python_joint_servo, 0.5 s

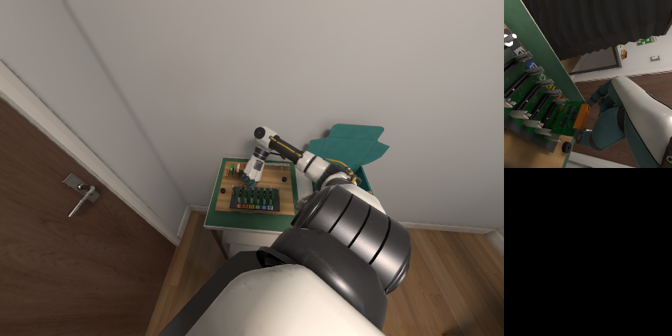R joints 4 52 91 99 -97 -133, 360 -369 129, 38 33 -86, -63 78 2, 27, tips 15 18 124, 15 76 126, 6 45 63, -10 43 56, -22 41 51. Torso joints 456. Base. Head -47 49. Camera 43 -63 753, 44 -48 -76, -74 -68 0
arm.servo_j([0.065, 0.908, 1.590, 1.736, -1.686, -2.326])
arm.gripper.move(0.027)
arm.move_thumb(0.015, 0.018, 0.124)
arm.move_index(0.015, 0.076, 0.126)
arm.move_middle(0.006, 0.045, 0.063)
arm.move_ring(-0.010, 0.043, 0.056)
arm.move_little(-0.022, 0.041, 0.051)
torso.move(0.456)
base.move(0.000, 0.000, 0.000)
head.move(-0.827, 0.862)

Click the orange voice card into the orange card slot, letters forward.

arm.servo_j([0.070, 0.887, 1.572, 1.713, -1.693, -2.340])
arm.gripper.move(0.012)
arm.move_thumb(0.016, 0.033, 0.121)
arm.move_index(0.016, 0.061, 0.122)
arm.move_middle(0.006, 0.045, 0.062)
arm.move_little(-0.021, 0.041, 0.051)
